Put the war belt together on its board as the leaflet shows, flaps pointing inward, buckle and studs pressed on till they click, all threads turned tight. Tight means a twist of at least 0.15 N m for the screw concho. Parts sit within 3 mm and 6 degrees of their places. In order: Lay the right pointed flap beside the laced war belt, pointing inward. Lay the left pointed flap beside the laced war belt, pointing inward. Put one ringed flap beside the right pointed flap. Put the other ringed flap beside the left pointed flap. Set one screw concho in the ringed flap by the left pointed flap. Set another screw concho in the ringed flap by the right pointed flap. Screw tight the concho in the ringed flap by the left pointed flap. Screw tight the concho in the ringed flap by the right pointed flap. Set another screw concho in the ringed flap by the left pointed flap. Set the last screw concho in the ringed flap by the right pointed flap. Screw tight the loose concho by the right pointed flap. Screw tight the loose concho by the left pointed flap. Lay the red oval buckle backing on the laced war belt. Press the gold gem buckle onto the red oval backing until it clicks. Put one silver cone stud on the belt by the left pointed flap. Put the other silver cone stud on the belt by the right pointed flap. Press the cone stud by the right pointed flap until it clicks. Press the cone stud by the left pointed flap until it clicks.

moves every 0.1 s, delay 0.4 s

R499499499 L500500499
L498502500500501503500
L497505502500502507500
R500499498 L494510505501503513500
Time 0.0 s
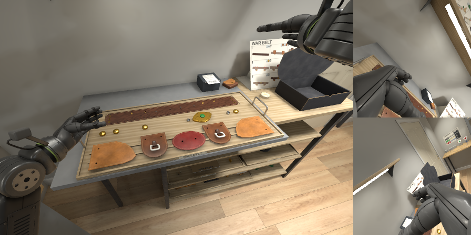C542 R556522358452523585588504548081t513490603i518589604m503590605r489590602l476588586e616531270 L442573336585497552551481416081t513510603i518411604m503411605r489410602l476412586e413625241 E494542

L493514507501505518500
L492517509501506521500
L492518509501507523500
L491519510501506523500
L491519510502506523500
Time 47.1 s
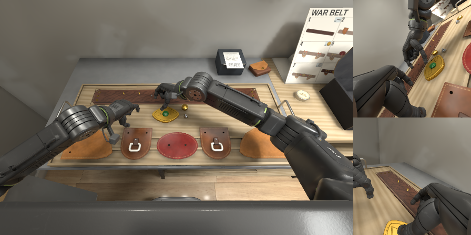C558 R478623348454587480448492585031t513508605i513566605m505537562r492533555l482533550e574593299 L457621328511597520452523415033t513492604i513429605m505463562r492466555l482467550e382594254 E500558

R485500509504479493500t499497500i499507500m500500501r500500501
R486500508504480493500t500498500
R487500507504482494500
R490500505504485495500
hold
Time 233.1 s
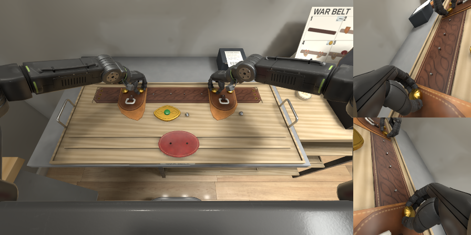C558 R539631370500600499441501581019t514523604i521553606m505556606r492534548l482534543e598558299 L457631370500600499437499422020t513477604i520446606m505444605r492466548l482466544e397558300 E500558

R502499499501532500500 L500499499501532499500
R502499498501532500500 L500499499501532499500
R501499498501532500500e487505509 L500499499500532499500r500499500
R502499498500533500500 L500499499500531499500
R501499498500533500500 L500499499500531499500
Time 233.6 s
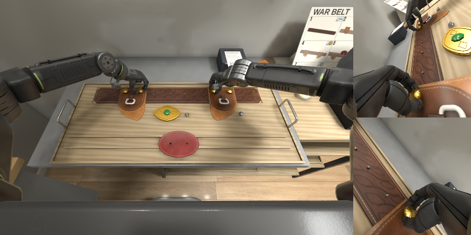C558 R539632370500600499486501599019t514523604i521554606m505556606r492535547l482535543e596561300 L457632370500600499408500461020t514477604i520446606m506444605r491465547l482465543e400565301 E500558

R501499498500532500500 L500499499501532500500
R501499498500527500500t499507498i498495498m500495498 L500498499501527500500t499492498i499505499m500504499
R501498498t500501500i500499500m500499500 Lt500499500i500501500m500501500
R501497498499504499500t500499500i500501500m500501500 L501498499501504500500t500501500i500499500m500499500
R501496499498492500500t500499500i500502500m500502500 L500497498504491500500t499502500i500499500m500498500e486495494
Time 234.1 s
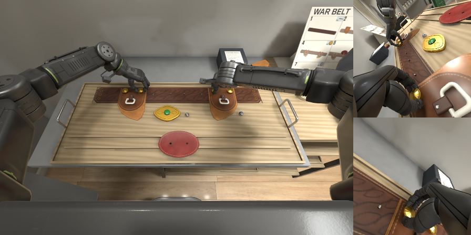C558 R539632370500600500526500597019t514523604i521554606m505556606r492535547l482535543e591563303 L457631370500600499400500500020t514477604i520446606m506444605r491464547l482465543e409569306 E500558

R501496499497480500500t500498500i500502500m500502500 L500497497505479500500t499502500i500498500m500498500
R501497499498468501500t500498500i500502500m500503500 L500497497504468499500t499502500i500498500m500497500
R501498499499460501500t499493500i500509500m500507500r500499502l500500501e517492490 L500497497502460498500t499507500i499490499m500493500r500501502l500501501
R500499499500456502500i499508499r500499505l500498504 L500498498501456498500t499505500i499492499r500501503l500502505
R500499499500454502500r500499504l500499503 L500498499501454498500t499504500l500501504e478480489
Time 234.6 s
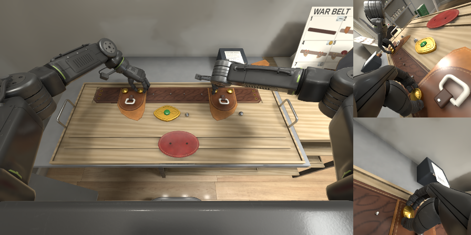C558 R539631370500600498530502595024t514521604i521556606m505558606r492535547l482535543e590563304 L456631370500600502400500504025t514480604i521443606m506442605r491464547l482465543e408568306 E500558

R500499499500453502500l501498504 L501499498501454497500i500499500r500501505
R501498499500453502500r500500502l501499503 L502499498501454496500l500500501
R501498500501454503500 L502499497500454496500r500500504l500500501
R501498501501454503500 L502498497500455496500r500500502l500500501
R500498501501454503500m500499499r500500502l500500501 L502498498501454497500r500500502l501500501
